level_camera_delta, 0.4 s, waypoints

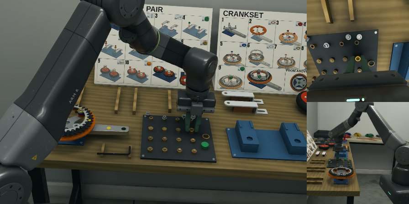R 159 715 896, 0 100 0, 100 0 -1, 17. Base. Camera 737, 3 57 82, 100 -5 0

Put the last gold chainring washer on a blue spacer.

R491470498500500500496 B500500500
